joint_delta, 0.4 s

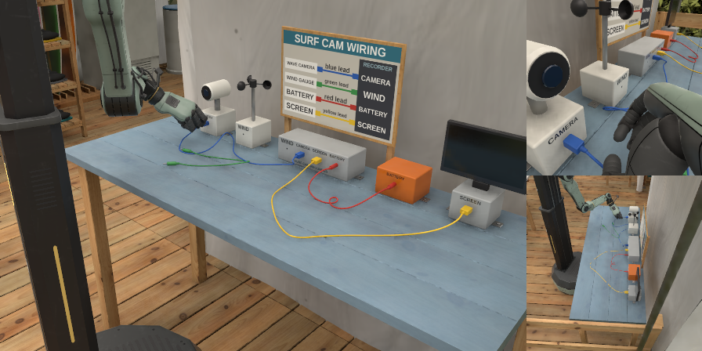R joints -69 15 75 -49 -90 137, 439 419 856, 46 28 -84, 54 -84 2, 10, tips 22 36 129, 23 77 131, 8 52 90, -13 49 79. Torso joints 747. Base. Camera -200 -1259 1491, 43 80 -42, 88 -48 0

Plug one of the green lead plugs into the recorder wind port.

R531517476499528485501t500500500i500500500m500501500r500500499 B475500500
